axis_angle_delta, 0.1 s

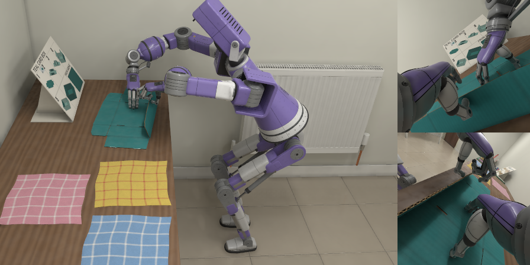R 583 -178 15, 3 3 -100, -4 100 3, 96, tips 16 -13 122, 21 106 124, 4 106 125, -13 107 122. L 531 -67 74, 41 0 -91, -91 0 -41, 27, tips 16 -18 106, 16 -76 107, 6 -44 74, -10 -40 66. Base. Camera 498 1731 1051, -11 -84 -54, -99 9 6

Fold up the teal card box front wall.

right position: -0.3 -0.1 -1.2; rotation: -0.27 0.93 0.23 0.8; gripper: 8.9; thumb: 0.2 0.5 0.1; index: 0.0 0.0 0.0; middle: 0.2 -0.6 0.2; ring: 0.0 0.0 0.0
left position: -0.6 0.0 -0.4; rotation: 0.41 0.90 -0.12 0.2; gripper: 2.6; thumb: -0.1 0.0 -0.2; index: 0.0 0.0 0.0; middle: 0.0 0.0 -0.1; ring: 0.0 0.0 -0.1
base: 0.0 0.0 0.0
